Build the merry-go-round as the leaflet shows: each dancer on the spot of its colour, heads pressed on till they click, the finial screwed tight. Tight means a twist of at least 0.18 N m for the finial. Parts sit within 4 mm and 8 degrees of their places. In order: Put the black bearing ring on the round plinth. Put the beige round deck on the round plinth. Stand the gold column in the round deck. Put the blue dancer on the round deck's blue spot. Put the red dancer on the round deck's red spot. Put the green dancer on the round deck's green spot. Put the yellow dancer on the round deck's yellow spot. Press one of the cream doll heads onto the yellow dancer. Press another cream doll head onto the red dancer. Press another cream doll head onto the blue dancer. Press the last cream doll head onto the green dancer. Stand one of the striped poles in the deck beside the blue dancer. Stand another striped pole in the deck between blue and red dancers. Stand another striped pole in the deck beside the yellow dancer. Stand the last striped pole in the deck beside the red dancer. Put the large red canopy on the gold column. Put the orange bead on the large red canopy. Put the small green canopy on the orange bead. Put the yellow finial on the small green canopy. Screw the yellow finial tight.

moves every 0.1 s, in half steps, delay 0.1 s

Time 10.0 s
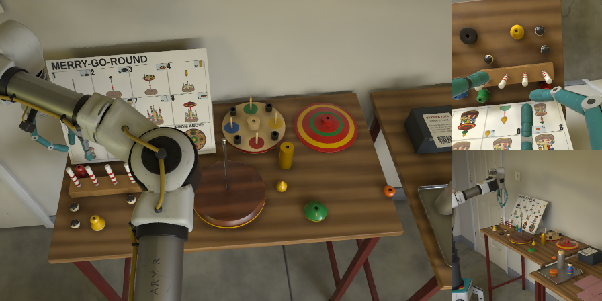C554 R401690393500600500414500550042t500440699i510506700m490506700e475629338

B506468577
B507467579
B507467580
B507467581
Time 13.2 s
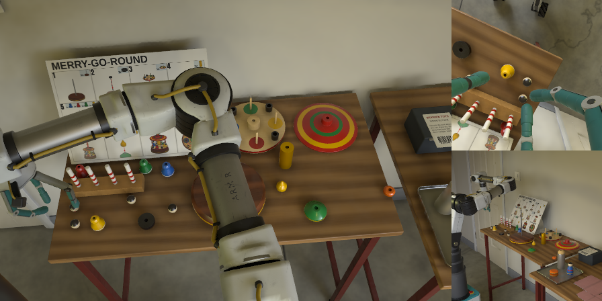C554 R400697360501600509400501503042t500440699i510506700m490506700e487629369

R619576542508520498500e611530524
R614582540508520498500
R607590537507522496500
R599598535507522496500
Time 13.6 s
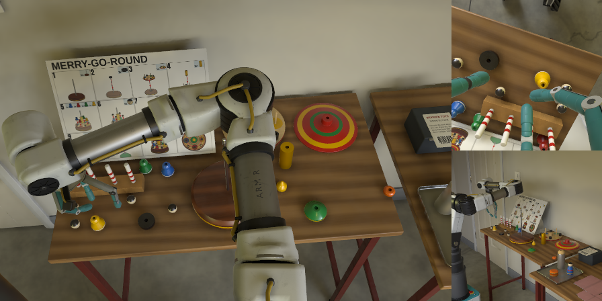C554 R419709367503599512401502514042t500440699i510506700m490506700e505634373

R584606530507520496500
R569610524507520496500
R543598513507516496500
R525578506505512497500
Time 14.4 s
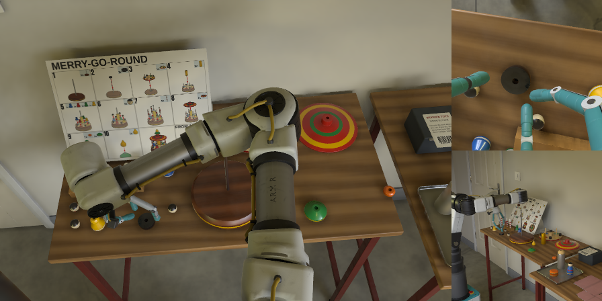C554 R435734373509598516405504529042t500440699i510506700m490506700e518648375

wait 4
R496498498
hold
hold
hold
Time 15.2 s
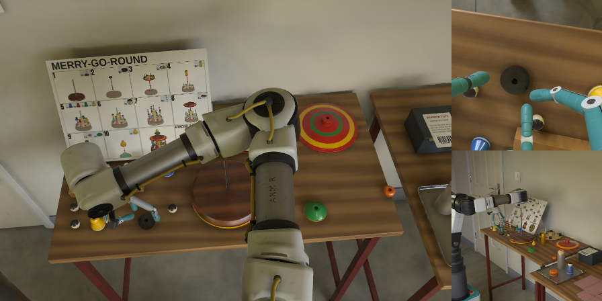C554 R434734373509598516405504530042t500440699i510506700m490506700e517648375

hold
R499516498
R501534497e501516502
R501544497
R499540498
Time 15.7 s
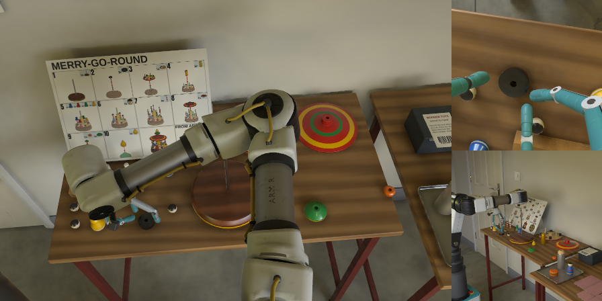C554 R434737373509598516405504530042t500440699i510506700m490506700e517649375

R499526498
hold
hold
hold
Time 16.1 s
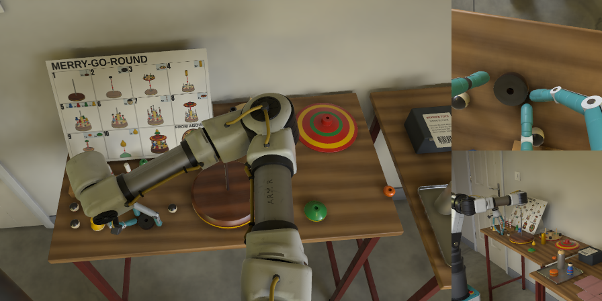C554 R435741373509598516405504530042t500440699i510506700m490506700e517652375

hold
Rt500512500
Rt500513500i500499500
Rt500507502
Rt500505502
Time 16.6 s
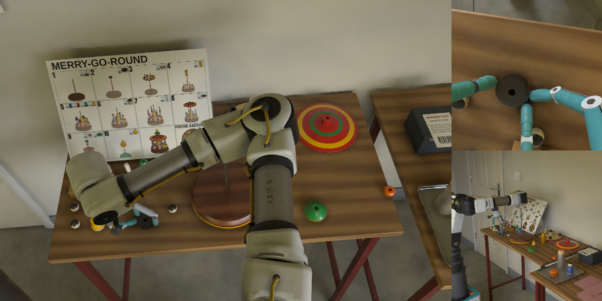C554 R434741373509598516405504530034t500451699i510506700m490506700e517652375

Rt500505502
Rt500508501i499500500
Rt500510500i499499499
hold
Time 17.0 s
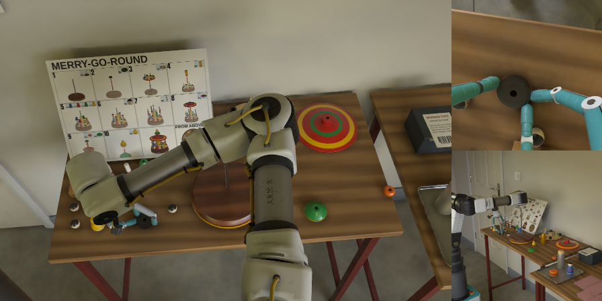C554 R435741373509598516405504530033t500455702i509507700m490506700e517652375

Ri500496498m501498499
Ri499493499m501496499
Ri499491499m502494499
Ri498489499m502493498
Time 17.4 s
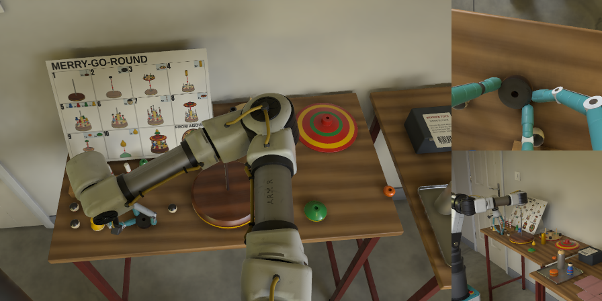C554 R435741373509598516405504530032t500457702i510507699m490507700e517652375

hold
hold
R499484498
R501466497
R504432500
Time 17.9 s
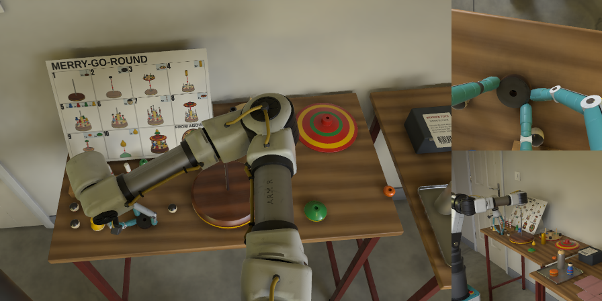C554 R434741373509598516405504530032t500455702i510505700m491504699e517652375

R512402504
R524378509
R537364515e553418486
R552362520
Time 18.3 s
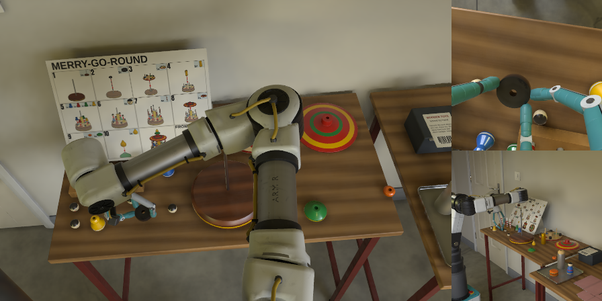C554 R436728374508598517405503530032t500454702i511504700m491504699e520645375

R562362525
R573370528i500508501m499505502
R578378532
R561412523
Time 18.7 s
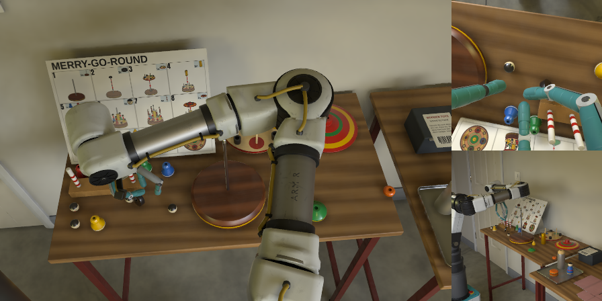C554 R445707377508598517404503529023t500463702i508499699m492502698e531633371

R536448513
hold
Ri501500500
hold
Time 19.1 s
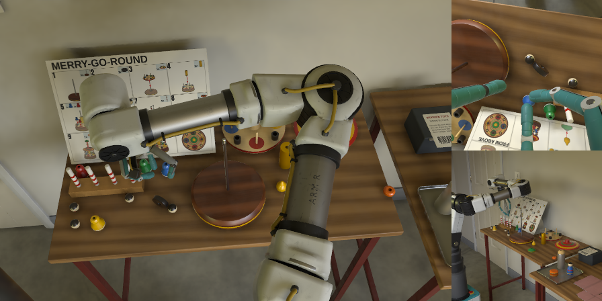C554 R453697380508598516404503529026t500463702i509505699m491506700e538628368

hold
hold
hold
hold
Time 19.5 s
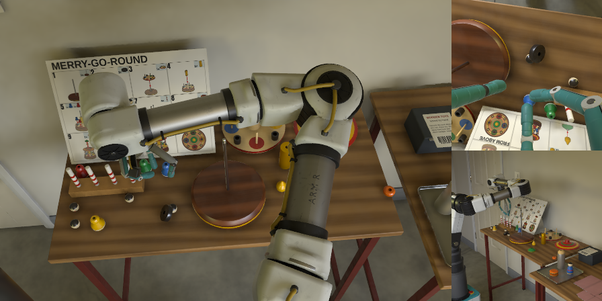C554 R453696381509598516405504529026t500463702i510505700m491506700e538628368

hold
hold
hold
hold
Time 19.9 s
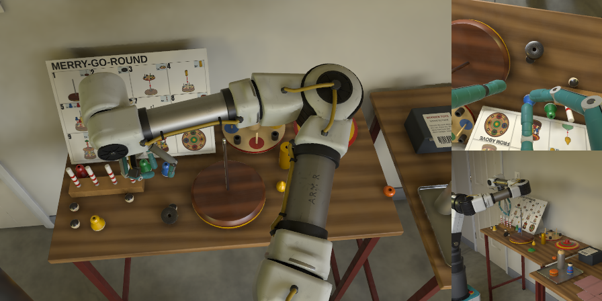C554 R453696381509598516405504530026t500463702i510505700m491506700e538628368

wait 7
Rt500496498
Rt500490500
Rt500489500
Rt500488500
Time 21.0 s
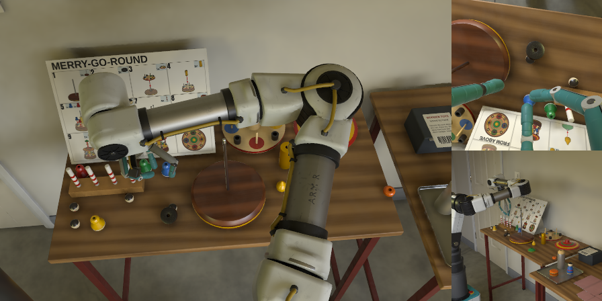C554 R453696381509598516405504530030t500458701i510505700m491506700e538628368

Rt500491499
Rt500491499
Rt500493499
hold
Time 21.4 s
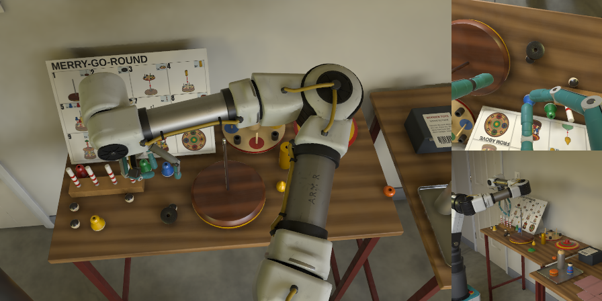C554 R453696381509598516405504530039t500444700i510505700m491506700e538628368

hold
hold
R493506488506500499500
R488520477513502499500
R481550462526504496500
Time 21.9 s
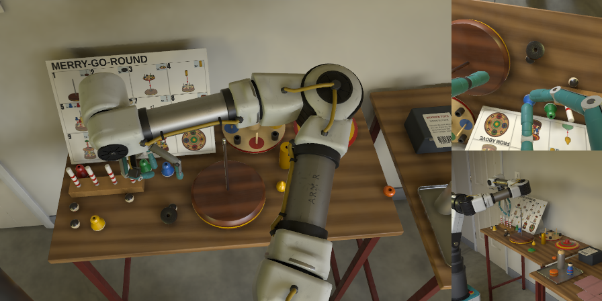C554 R453697380509598517405503530042t500440700i510505700m491506700e538628368

R475580452535506492500
R474606450545506489500
R474618450549506489500e389540526
R477626455550506490500e367522516
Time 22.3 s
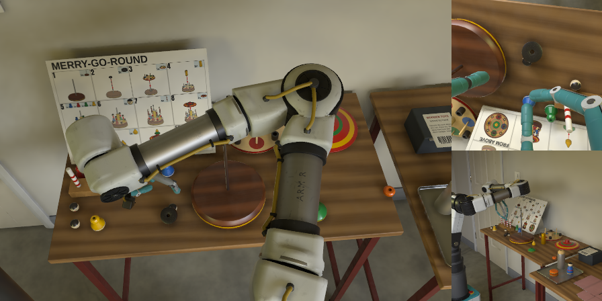C554 R451707376514594532406502533042t500440700i510505700m491506700e529630371

R482624464548506490500e361526510
R487608475541504491500e366516500
R492584484533502492500e385510493
R496550490521502496500e430500494
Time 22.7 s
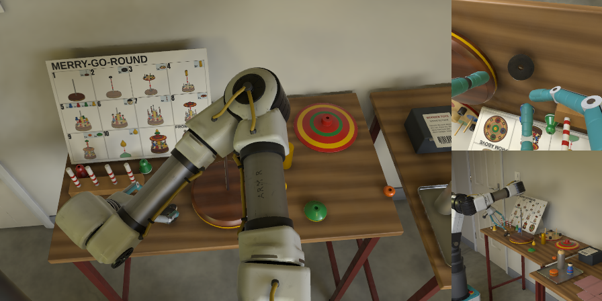C554 R448726371521581554407500536042t500440700i510505700m491506700e507635374

R499524494e464496494
hold
hold
hold
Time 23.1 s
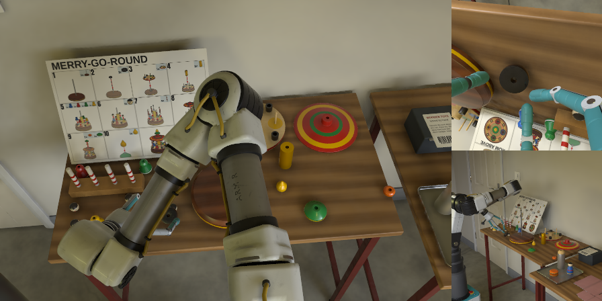C554 R448732371523576561407498537042t500440700i510505700m491506700e498634373

hold
R503510505
R505522511
R508532516
R508532516
